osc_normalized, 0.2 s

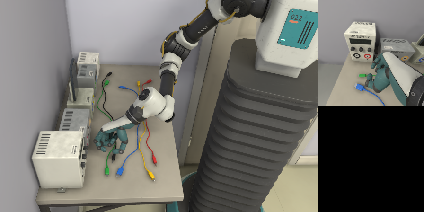R 355 -470 55, 54 5 -84, 8 -100 0, 9, tips 17 30 106, 18 64 107, 6 43 74, -10 40 67, -21 39 60. Base. Camera 902 -212 786, -74 -15 -65, -27 96 9

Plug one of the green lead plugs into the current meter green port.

[-0.013, -0.021, -0.011, -0.026, 0.193, 0.119, 0.81, 0.000, 0.000, 0.000, 0.000, 0.000, 0.000, 0.000, 0.000, 0.000, 0.000, 0.000, 0.000, 0.000, 0.000, 0.000, 0.000, 0.000, 0.000]
